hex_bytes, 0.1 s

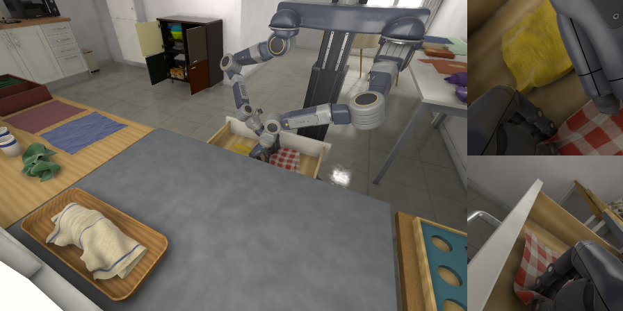R 210 657 843, 25 96 -13, 82 -28 -50, 1, tips 14 33 124, 24 48 125, 4 49 125, -13 48 122, -27 49 110. L 146 658 723, 36 91 -18, 84 -40 -35, 0, tips 14 -35 124, 24 -50 126, 3 -50 126, -12 -47 122, -27 -49 110. Base. Camera 1364, 1 64 77, 100 -1 0

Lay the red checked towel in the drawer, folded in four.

800800800800800800E577FD7688198038AC80E7FF84E8007FF8447F480B85D800800800800800800800E517F38A58277FE75380F8017A680C7F377080C7FE7637F3800800800
